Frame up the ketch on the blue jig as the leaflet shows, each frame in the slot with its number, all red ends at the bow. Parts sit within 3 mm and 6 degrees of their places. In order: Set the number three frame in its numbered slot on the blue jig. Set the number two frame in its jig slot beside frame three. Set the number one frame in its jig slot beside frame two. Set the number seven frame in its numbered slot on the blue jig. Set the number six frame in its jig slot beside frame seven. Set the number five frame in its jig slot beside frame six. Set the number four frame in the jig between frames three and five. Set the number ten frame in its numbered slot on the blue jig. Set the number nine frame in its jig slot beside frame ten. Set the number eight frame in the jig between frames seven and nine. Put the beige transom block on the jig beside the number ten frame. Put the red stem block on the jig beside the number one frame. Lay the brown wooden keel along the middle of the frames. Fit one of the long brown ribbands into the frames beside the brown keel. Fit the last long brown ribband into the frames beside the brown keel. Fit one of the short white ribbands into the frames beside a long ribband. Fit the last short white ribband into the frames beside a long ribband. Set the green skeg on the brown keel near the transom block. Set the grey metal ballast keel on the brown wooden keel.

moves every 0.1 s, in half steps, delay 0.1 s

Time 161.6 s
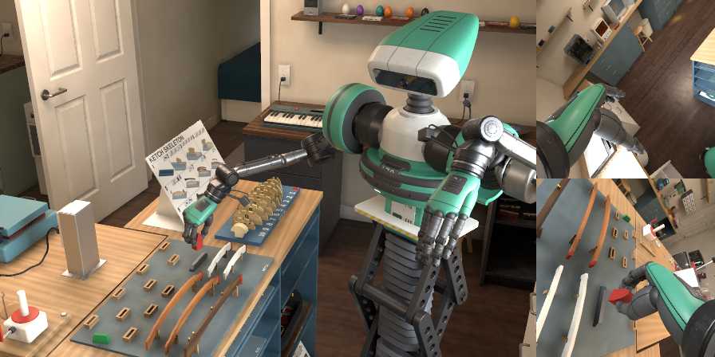C525 R448740670482597518430500429020t515527624i523562626m506562626r490543556l478542551e546687719 L577646498500600500565500576096t515512623i521394624m504394625r488393622l472396602e668639516

R546492602500526500500
R548492603502524500500
R548492603502524498500
R546490602500524498500e573500491
R546490600500524498500e570516474
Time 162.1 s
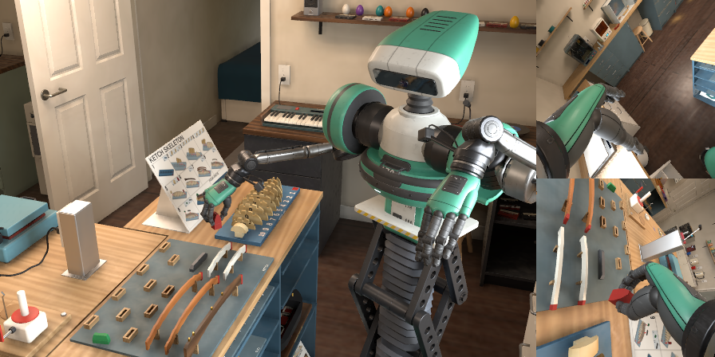C525 R461738698486597521415500447020t515527624i523562626m506562626r490543556l478542551e568685720 L577646498500600500565500576096t515512623i521394624m504394625r488393622l472396602e668639516

R546492600502524498500e564526463
R546492600502526498500e554514472
R546492600500526500500e546510474
R546490600500524500500e538512473
R547492598500524500500e530504481
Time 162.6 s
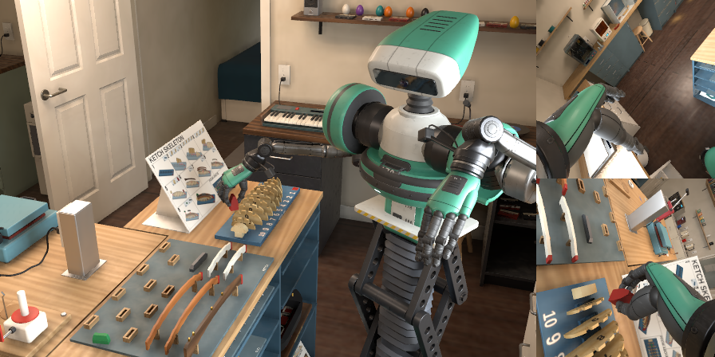C525 R474735725492597524405500467020t515527624i523562626m506562626r490543556l478542551e582689712 L577646498500600500565500576096t515512623i521394624m504394625r488393622l472396602e668639516

R545490598500524498500t500511498i500494498
R544490600502524498500
R546490600502524500500
R546490600500524500500
R546490600500524500500
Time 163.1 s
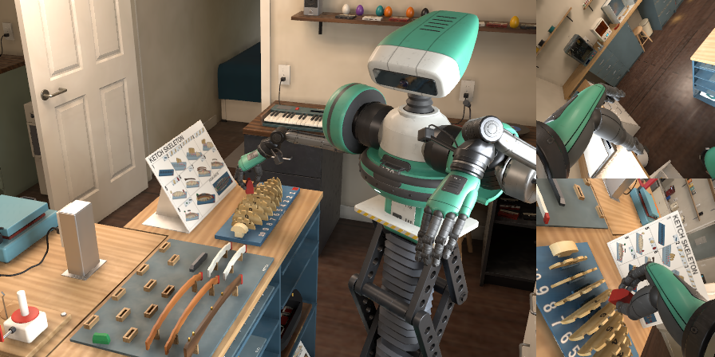C525 R486732752497597525401500489020t514526625i524562626m506562625r490543556l478542551e588686712 L577646498500600500565500576096t515512623i521394624m504394625r488393622l472396602e668639516

R544488600502524500500e498502500
R545488598502524500500e489512496
R545490598500524498500e487504504
R547490598500524498500t501512497e485494514
R546490600502524500500e476502510
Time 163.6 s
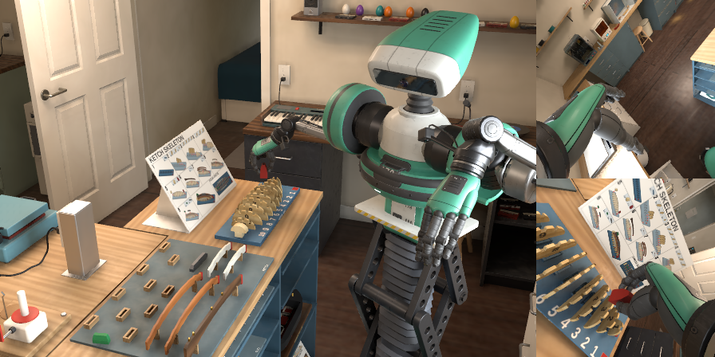C525 R499729779503597524401500512020t514526625i524562626m506562625r490543556l478542551e586686714 L577646498500600500565500576096t515512623i521394624m504394625r488393622l472396602e668639516

R544494600502524500500e471502513
R543502596500524498500
R539528587500520498500
R531552571502518500500
R519572542
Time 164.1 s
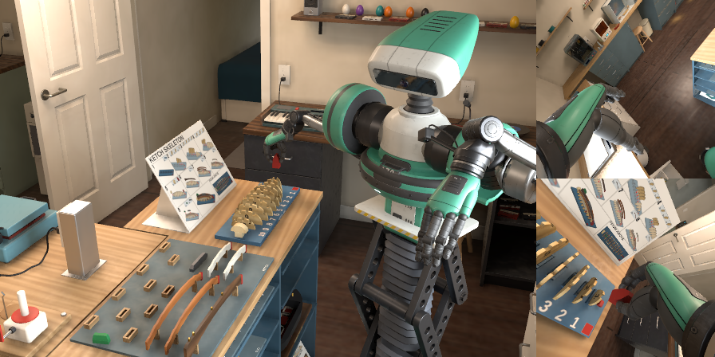C525 R510734803508597523405500532020t514526625i524562626m506562626r490543556l478542551e577685718 L577646498500600500565500576096t515512623i521394624m504394625r488393622l472396602e668639516

R507578518502504498500
R502560502t502512497
R498534498
R498516498
R498506500
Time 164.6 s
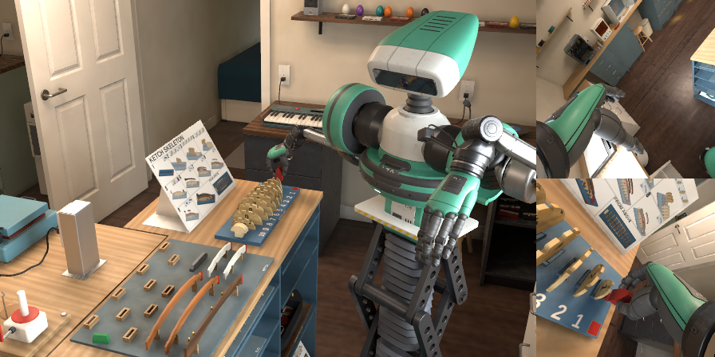C525 R511748805509597524406501533020t515527625i524562626m506562626r490543556l478542551e573687718 L577646498500600500565500576096t515512623i521394624m504394625r488393622l472396602e668639516

R500502500
hold
hold
R500500500
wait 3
R500504500
R498508502
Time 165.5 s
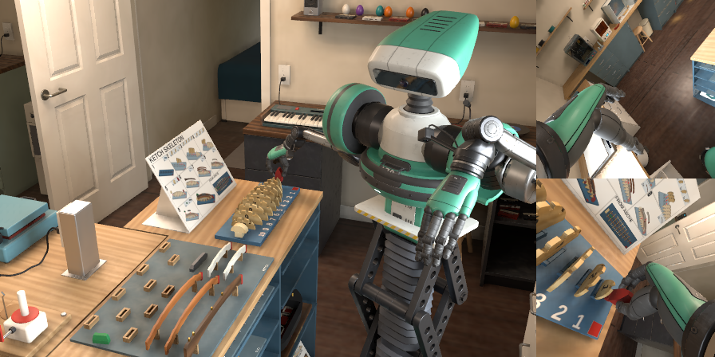C525 R511748805509597524406501533020t515527625i524562626m506562626r490543556l478542551e573687718 L577646498500600500565500576096t515512623i521394624m504394625r488393622l472396602e668639516

R498510502500502500500
R498510502
R498512502500502502500
R498512502
R498510500
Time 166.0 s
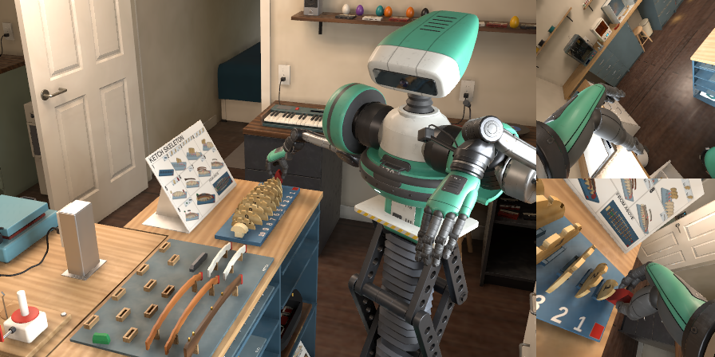C525 R511751806509597523406500535020t515527625i524562626m506562626r490543556l478542551e570688718 L577646498500600500565500576096t515512623i521394624m504394625r488393622l472396602e668639516

R500510500
R500510500
R500512500t502512497i498493498
R500512500
R500510500
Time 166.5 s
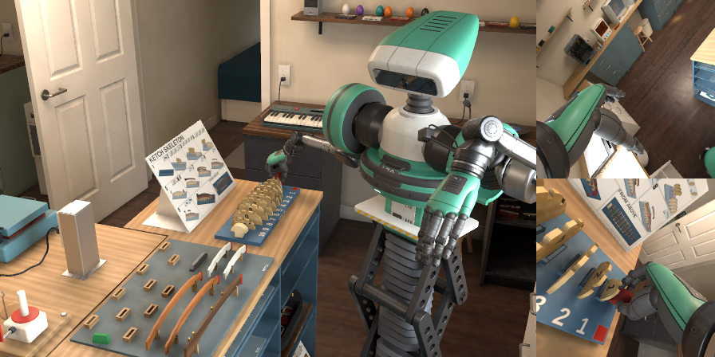C525 R511755806508597523406500535020t515527625i523562626m506562625r490543556l478542551e569688717 L577646498500600500565500576096t515512623i521394624m504394625r488393622l472396602e668639516

R500508500
R500506498
hold
hold
R500502500t502509498i500495498m500496498
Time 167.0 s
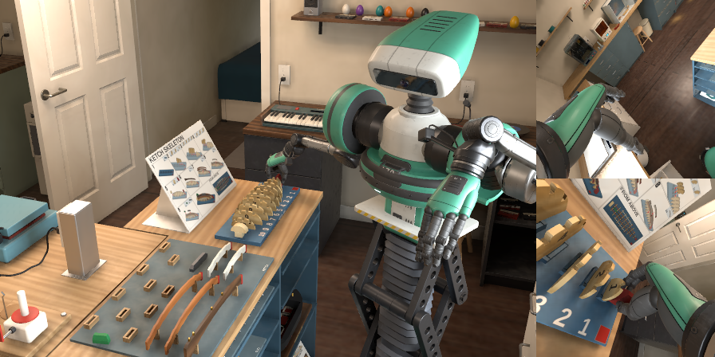C525 R510756806508597524406500535021t515526624i523562625m506562625r490543556l478542551e568689717 L577646498500600500565500576096t515512623i521394624m504394625r488393622l472396602e668639516

Rt501504499i500498499m500498499
R500500500t500499500i500501500m500501500
Rt500499500i500501500m500501500
Rt500499500i500502500m500502500
R502498500t500498500i500503500m500503500
R502496500t500495500i500506500m500506500r500499501l500500501
R500490500i500507500m500507500r500498504l500498504
R500476498t500499500r500499503l500499503
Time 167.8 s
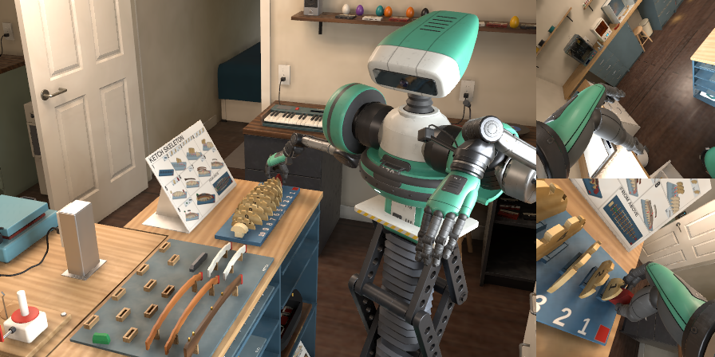C525 R511755806509597523406500535033t515521625i523569625m506569625r490542557l478541552e569688717 L577646498500600500565500576096t515512623i521394624m504394625r488393622l472396602e668639516

R497460495r500498506l501498505
R488444477r500500504l501500503
R479436451498500500500r500500504l500500503
R467450425r500500502l500500502
R457472406496500501500r500500502
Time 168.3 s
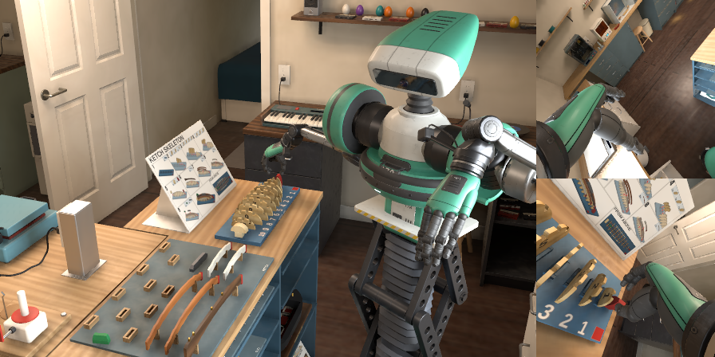C525 R506742796509597523406500535035t515521624i523572625m506571625r490541564l478540558e578689714 L577646498500600500565500576096t515512623i521394624m504394625r488393622l472396602e668639516

R452490399e518530461
R452496397496500501500r500500501l501500501e509532461
R452498397494500501500r500499501
R452500397494500501500
R452498397496500501500l500499501
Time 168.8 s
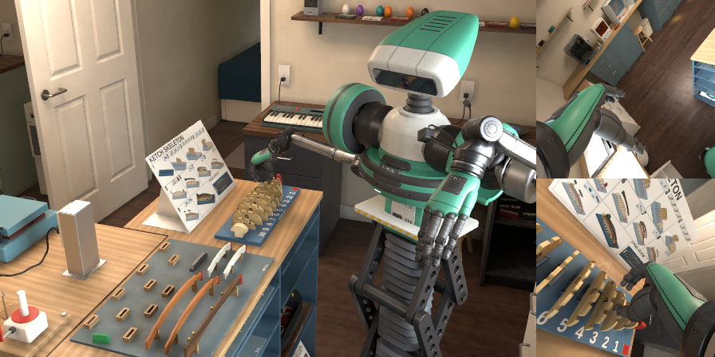C525 R493740768508598519406500535035t515522624i523572625m506571625r490540566l479540559e581697704 L577646498500600500565500576096t515512623i521394624m504394625r488393622l472396602e668639516

R452498397496500501500
R452498397496498501500
R452498397496498501500
R454500398496500501500
R454498400496500501500
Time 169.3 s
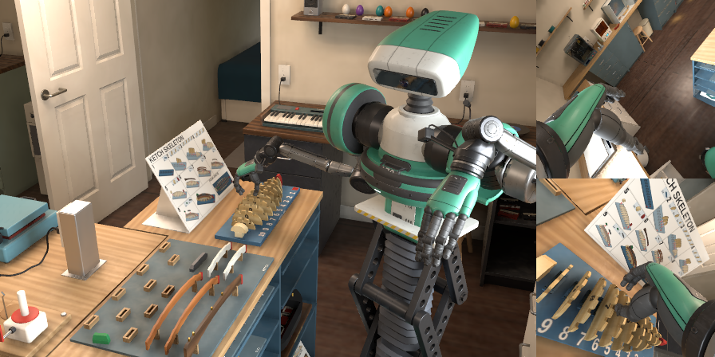C525 R481740740506598516406500535035t515522624i523572625m506571625r490540566l478539560e578703695 L577646498500600500565500576096t515512623i521394624m504394625r488393622l472396602e668639516

R452498399496500501500
R452498397496500501500
R452498397496500501500e469516480
R452496397496500501500e473500511
R454496398496498501500e473490538
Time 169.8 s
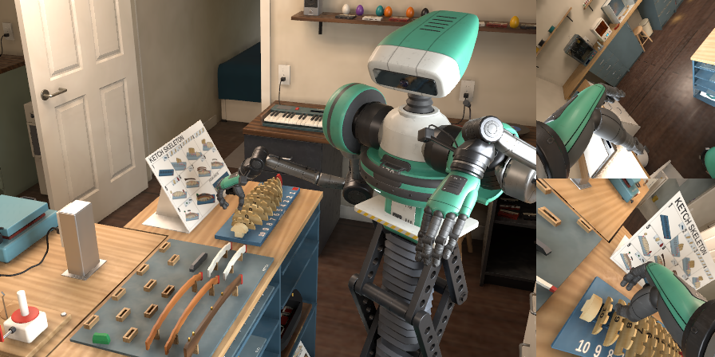C525 R468739712505599513406500535035t515522624i523572625m506571625r490540566l478539560e571708690 L577646498500600500565500576096t515512623i521394624m504394625r488393622l472396602e669639516

R456498398496498501500e465484546
R463500395496500501500e458492529
R467498392496500501500e454506493
R474498389496500501500e459518468
R480496388496500501500e463520458
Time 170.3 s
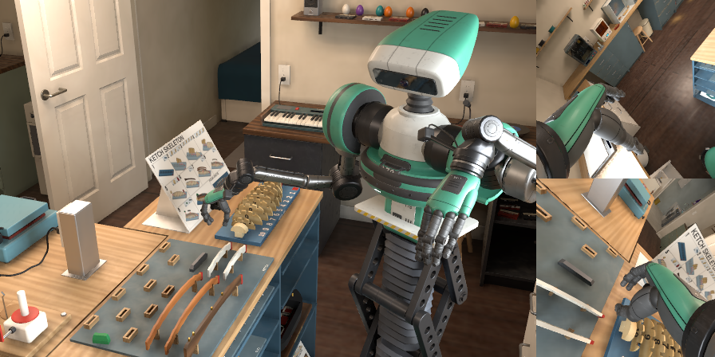C525 R458739684504599510406500534035t515522624i523572625m506571625r490540566l478539560e560708693 L577646498500600500565500576096t515512623i521394624m504394625r488393622l472396602e669639516

R490498388494500501500e468520455
R497498387e472518454
R503498389496498501500
R507496389496498501500e474508465
R511498388496500501500e468504474
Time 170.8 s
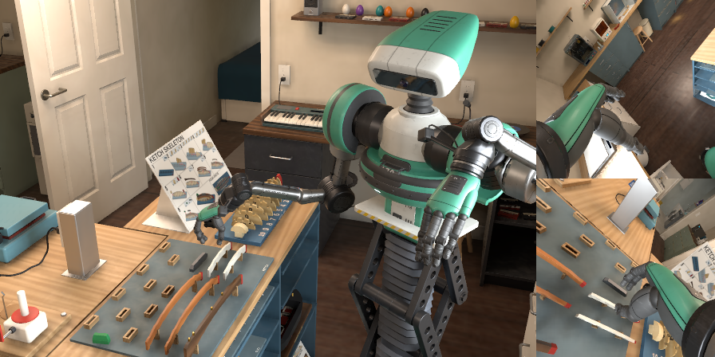C525 R458738653503600507406500534035t515522624i523572625m506571625r490540566l478539560e552712681 L577646498500600500565500576096t515512623i521394624m504394625r488393622l472396602e668639516

R511498388496500501500e470506464
R513498388496500501500e473506450
R513498386496500501500e463502458
R513498386496500501500e459498458
R511498388496500501500e455494457
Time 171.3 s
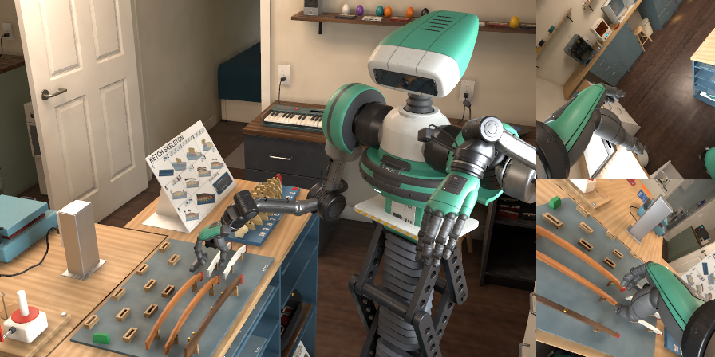C525 R461738622501600504406500534035t515522624i523572625m506571625r490540566l478539560e542712670 L577646498500600500565500576096t515512623i521394624m504394625r488393622l472396602e668639516

R511498388494498501500e459492449
R512504392e458490451
R511514408496500499500e463490458
R509522430e469488472
R505526460e484492489
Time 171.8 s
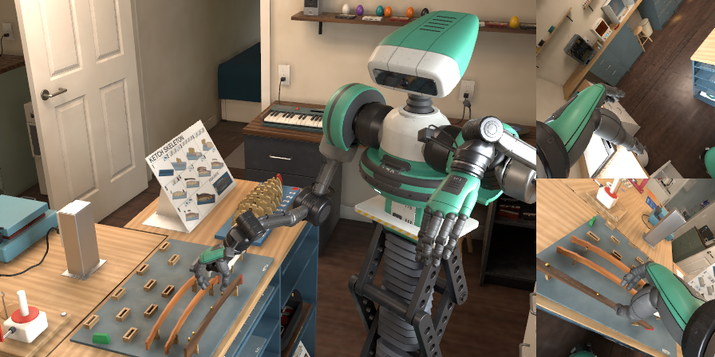C525 R464740596501600501406500534035t515522624i523572625m506571625r490540566l478539560e532710659 L577646498500600500565500576096t515512623i521394624m504394625r488393622l472396602e668639516

R500524488
R500516500
R500506502
R500502502498500502500
hold
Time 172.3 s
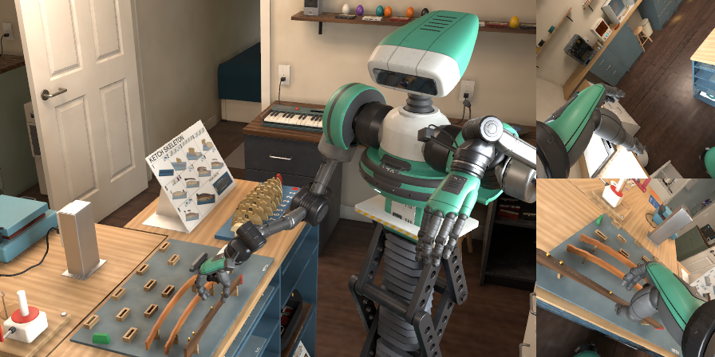C525 R464744595500600500406500534035t515522624i523572625m506571625r490540566l478539560e531709659 L577646498500600500565500576096t515512623i521394624m504394625r488393622l472396602e669639516

R500500500
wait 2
R502508500t500506500i500495500m500495500
R502518500500498498500
R502526500t500505500i500495500m500495500
R500526500m500498500
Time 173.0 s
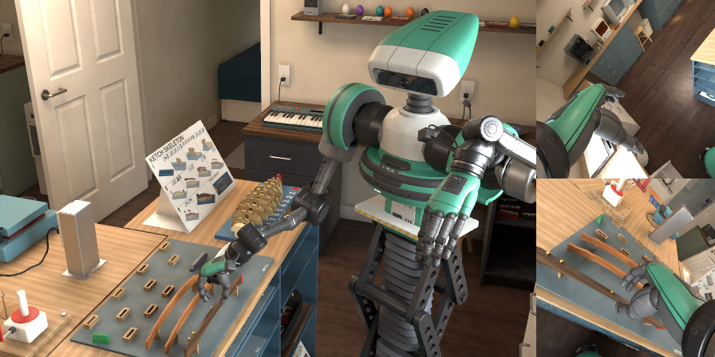C525 R464747595501600500406501533026t515527625i523568625m506567625r490540566l478539560e532710659 L577646498500600500565500576096t515512623i521394624m504394625r488393622l472396602e669639516

R500522500t500504499i500497499m500498499l500500499
R500516500t500502500i500498500m500498500
R500510500t500502500i500499500m500499500
R500502500t501505498i500497499m500497499r500500499l501501499
Rt500501500i500499500m500499500r500500501l501500500
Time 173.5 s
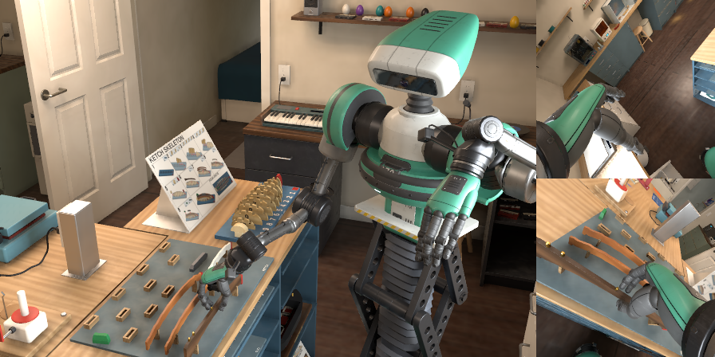C525 R464751595501600500406501533019t515530624i523564625m506564625r490540566l478539559e533710659 L577646498500600500565500576096t515512623i521394624m504394625r488393622l472396602e669639516

Rt500504499i500498499m500498499r500500499
Rt499502501i498498500m499497500r500500498l500500499
hold
Rt500503501i499498500m499497500
Rt500504500i500498500m499497500
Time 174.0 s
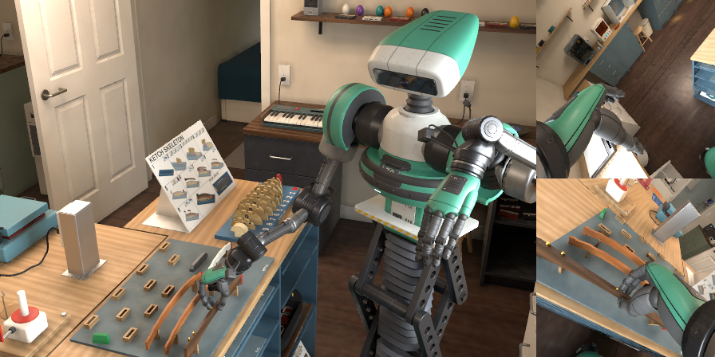C525 R464751595501600500406501533010t515535624i522561625m505560624r490540564l479539558e533710659 L577646498500600500565500576096t515512623i521394624m504394625r488393622l472396602e669639516

Rt501505500i500498500m499496499
Rt501505499i500498500m499496499
Rt501507499i500498500m499496499
Rt500508498i500498500m500496498
Rt500509498i500498500m500495498
Rt500510497
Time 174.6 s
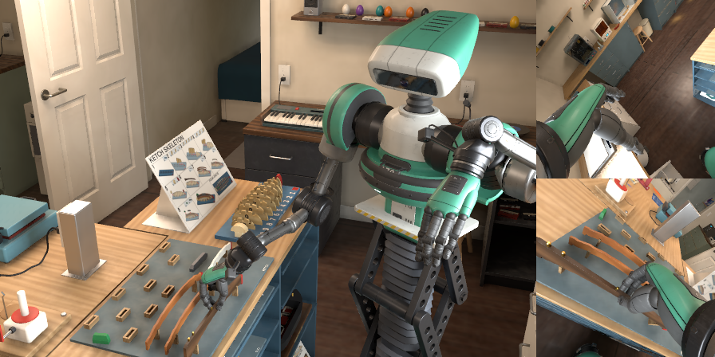C525 R464751595501600500406501533004t515539625i522559625m503558625r490540564l479539558e533710659 L577646498500600500565500576096t515512623i521394624m504394625r488393622l472396602e669639516

Ri499498500
Rt500509497
hold
R500498500
R500488500
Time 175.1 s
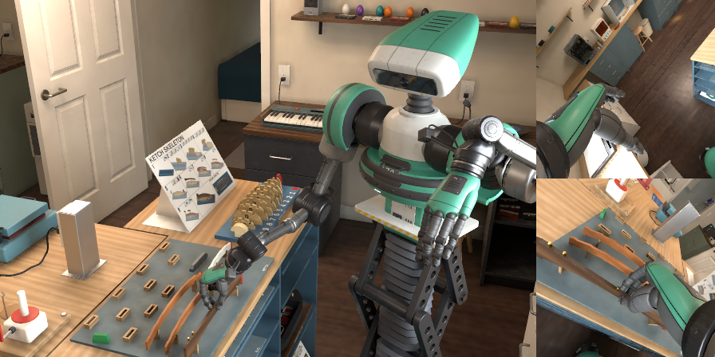C525 R464751595501600500406501533004t514539625i521559626m503558625r490540564l479539558e533710659 L577646498500600500565500576096t515512623i521394624m504394625r488393622l472396602e669639516

R500472502
R499452504
R498440510
R493434537
R487438569
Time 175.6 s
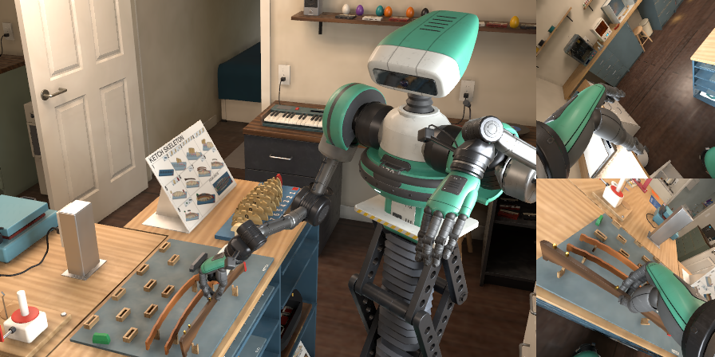C525 R464740596501600500406501533004t515540624i521560626m503557625r490540564l479539558e531709661 L577646498500600500565500576096t515512623i521394624m504394625r488393622l472396602e669639516

R482458594e497496571
R480480606e505494582
R477492612e513492584
R477494612e519490581
R479494610e522486577
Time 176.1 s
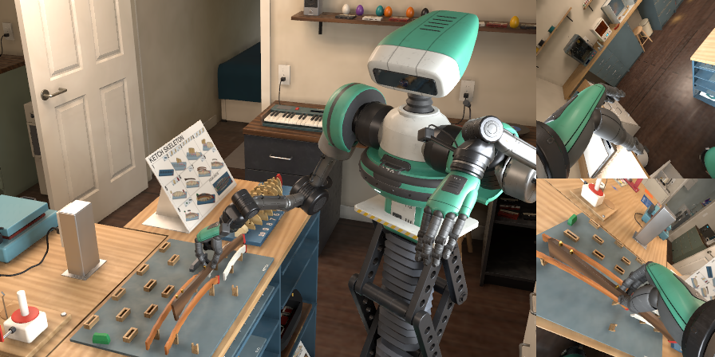C525 R459732623501600499406501533004t515540624i521560626m503557625r490540564l479539558e533708682 L577646498500600500565500576096t515512623i521394624m504394625r488393622l472396602e668639516

R479496610e527482574
R479496610e528480568
R479496610
R481496610502502502500
R483496611
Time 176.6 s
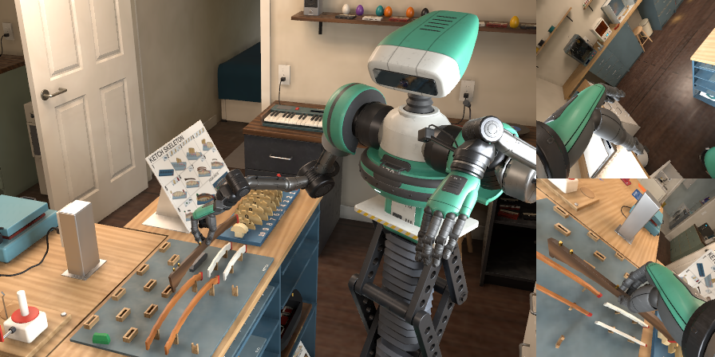C525 R453731653501600499406501533004t515540624i521560626m503557625r490540564l479539558e541703699 L577646498500600500565500576096t515512623i521394624m504394625r488393622l472396602e668639516

R491496612
R501494612
R511494612
R520496610e556476537
R531496608
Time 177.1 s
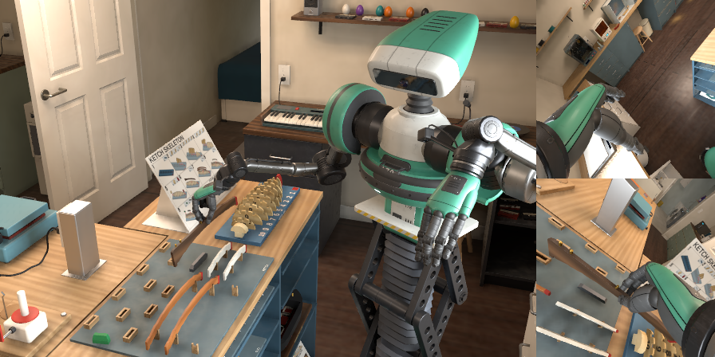C525 R453730683500600500406500534004t515540624i521560626m503557625r490540564l479539558e555697710 L577646498500600500565500576096t515512623i521394624m504394625r488393622l472396602e668639516

R539496605
R548496601
R555496598
R559496597
R559496597
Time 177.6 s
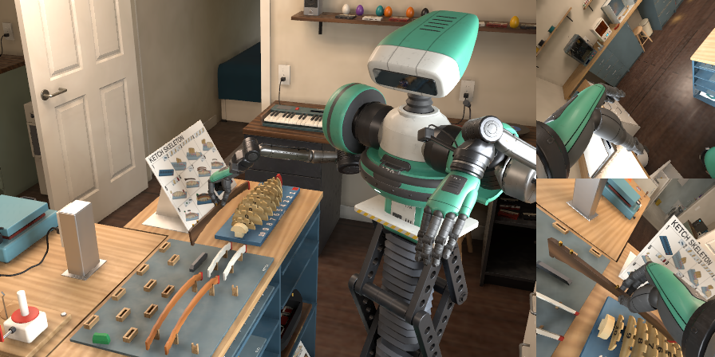C525 R465729711500600500406500534004t515540624i521560626m503557625r490540564l479539558e574691714 L577646498500600500565500576096t515512623i521394624m504394625r488393622l472396602e668639516

R559496597e557488490
R560496595e550492485
R558498594
R557496596
R559498597e527486495
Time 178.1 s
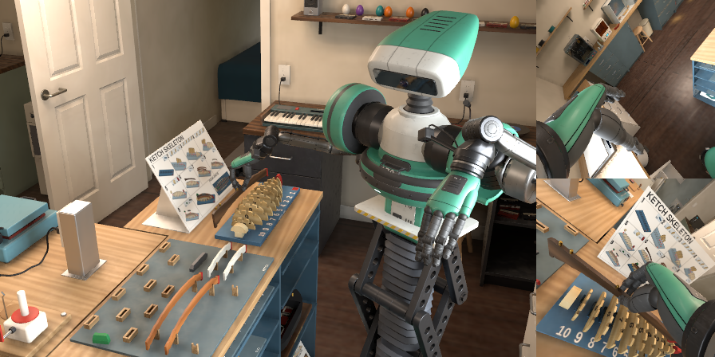C525 R481728737500600500406500534004t515540624i521560626m503557625r490540564l479539558e587686712 L577646498500600500565500576096t515512623i521394624m504394625r488393622l472396602e668639516

R558502592e517502487
R548514578e510502492
R536524560e506498499
R520526534e502500498
R508524512e499506496
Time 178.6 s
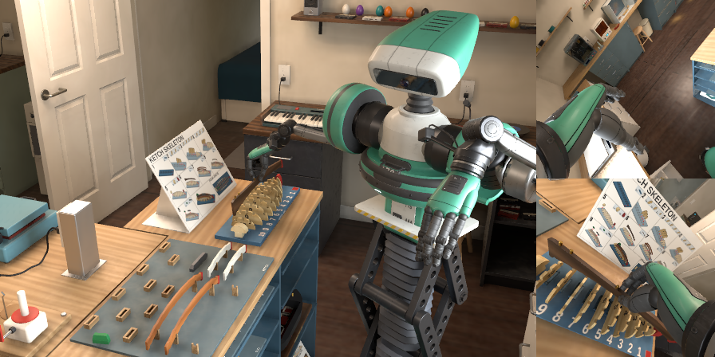C525 R493732758500600500406500534004t515540624i521560626m503557625r490540564l479539558e590686711 L577646498500600500565500576096t515512623i521394624m504394625r488393622l472396602e669639516

R500514500
R500508498
hold
hold
hold
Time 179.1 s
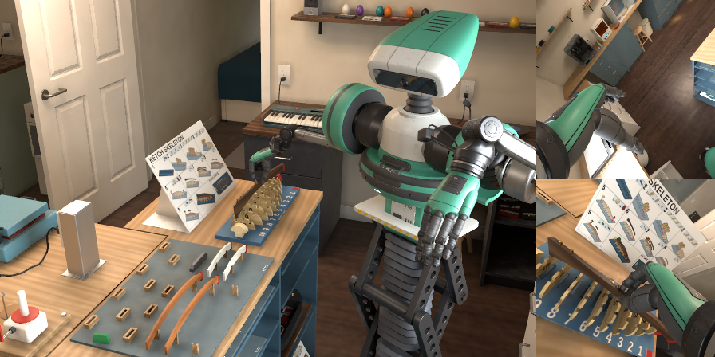C525 R494735758500600500406500534004t515540624i521560626m503557625r490540564l479539558e590687710 L577646498500600500565500576096t515512623i521394624m504394625r488393622l472396602e668639516

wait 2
R500502498500496500500
R500504498497492504500
R502506498495488507500
R502508500494484511500
R502510500494484511500
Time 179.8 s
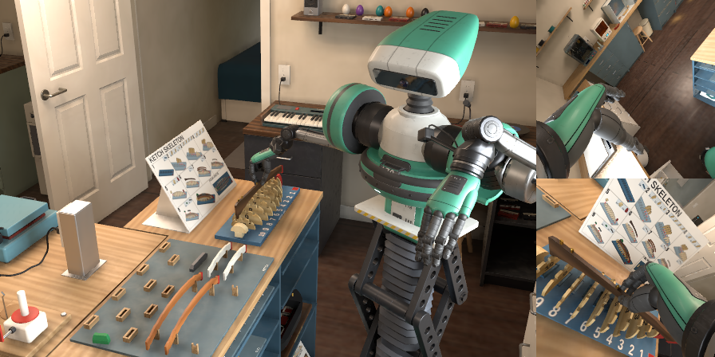C525 R494736758496600497404497527004t515540624i521560626m503557625r490540564l479539558e590687710 L577646498500600500565500576096t515512623i521394624m504394625r488393622l472396602e668639516

R502506498496488509500
R500504498497492506500
R500508500
R500510500
R500510500
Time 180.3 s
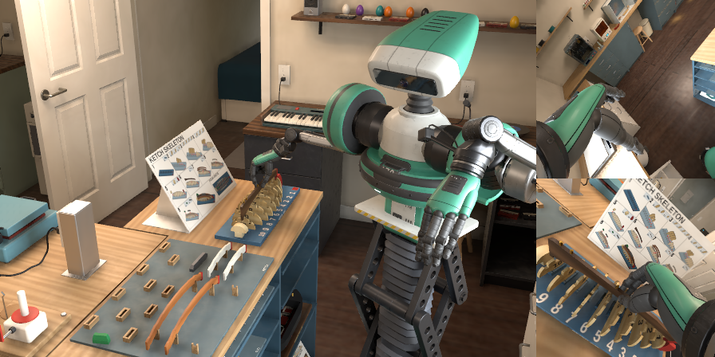C525 R494738757491599494402493519004t515540624i521560626m503557625r490540564l479539558e590688709 L577646498500600500565500576096t515512623i521394624m504394625r488393622l472396602e668639516

R500510500
R500512500
R500512500
R500510498
R500510498
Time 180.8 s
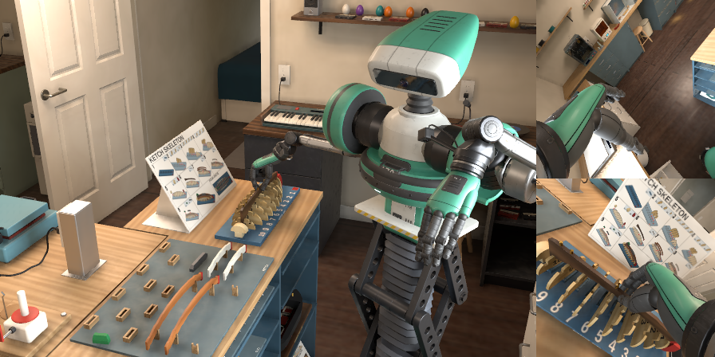C525 R494741757491599494402493520004t515540624i521560626m503557625r490540564l479539558e589689708 L577646498500600500565500576096t515512623i521394624m504394625r488393622l472396602e668639516

hold
R500500500
Rt499503498
Rt499504498
Rt498505498
Rt499508497
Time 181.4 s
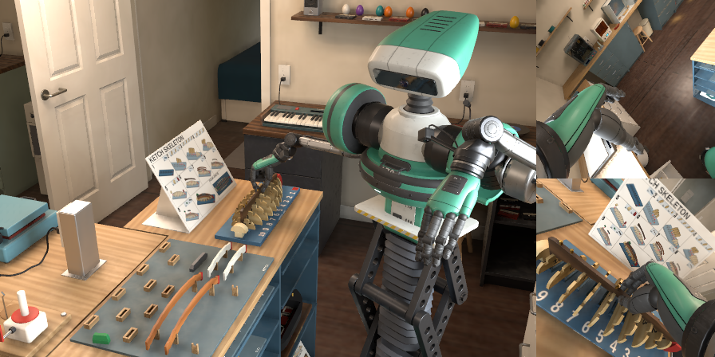C525 R494742757491599494402493520004t515539624i521559626m503556624r490540564l479539558e589689708 L577646498500600500565500576096t515512623i521394624m504394625r488393622l472396602e668639516

Rt499510497
Rt499509497
R500498500t499503499i500499500m500498499
Rt500499500i500500499m500500499
R500496500t500498500i500501500m500501500
Rt500498500i500502500m500502500
Rt500498500i500503500m500502500
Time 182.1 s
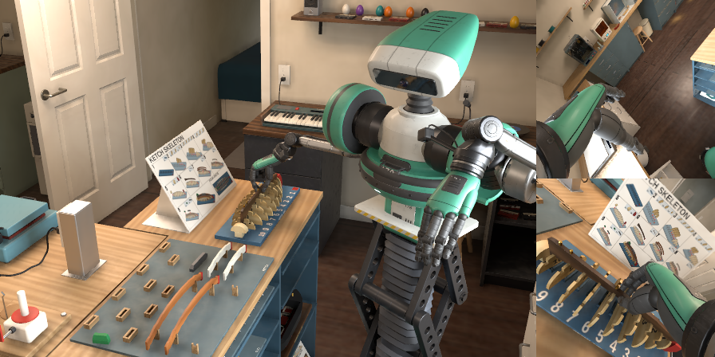C525 R494742757491599494402493520007t515537624i521561626m503558624r490540564l479539558e589689708 L577646498500600500565500576096t515512623i521394624m504394625r488393622l472396602e668639516

R500498500t500496500i499504500m499504500
R500496500t500493500i501504500m501506501r500500501l500500501
R500492500i502503500m502505501r500500502
R498482500t500496500l500500501
R498468498t500498500i502500500m502501500l500500501
